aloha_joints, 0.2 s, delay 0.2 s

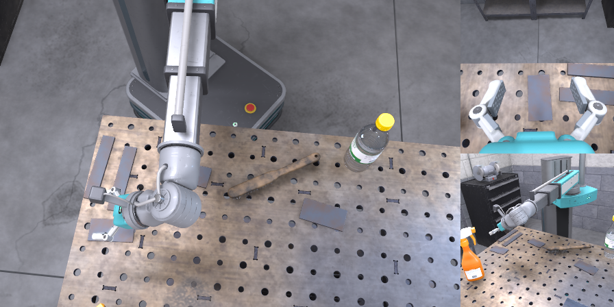R joints 52 121 120 -57 -91 -90, 365 -666 135, -67 -51 -54, -61 80 0, 70. Torso joints 641. Camera 694 -658 956, -25 29 -92, 76 65 0
[0.905, 0.121, 0.120, -0.998, -1.585, -1.564, 1.00, 0.641]

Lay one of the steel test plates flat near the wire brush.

[0.903, 0.121, 0.120, -1.015, -1.587, -1.563, 1.00, 0.593]
